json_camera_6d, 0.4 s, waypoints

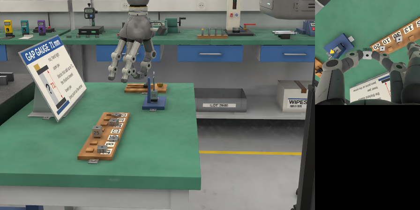R -59 -112 1337, 0 95 30, -63 23 -74, 18, tips 0 -22 176, 30 101 174, 0 19 178, -30 96 176. Base. Camera 1298, -1 -95 -30
{"arm": {"position": [-0.059, -0.112, 1.337], "rotation": [0.780, 0.183, -0.599, -0.626, 0.234, -0.744], "gripper": 0.018, "thumb": [0.000, -0.022, 0.176], "index": [0.030, 0.101, 0.174], "middle": [0.000, 0.019, 0.178], "ring": [-0.030, 0.096, 0.176]}, "base": [0.000, 0.000, 0.000]}

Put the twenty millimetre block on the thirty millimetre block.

{"arm": {"position": [-0.022, -0.158, 1.422], "rotation": [0.982, 0.039, -0.183, -0.186, 0.298, -0.936], "gripper": 0.003, "thumb": [0.000, -0.008, 0.171], "index": [0.030, 0.098, 0.175], "middle": [0.000, -0.003, 0.169], "ring": [-0.030, 0.095, 0.177]}, "base": [0.000, 0.000, 0.000]}
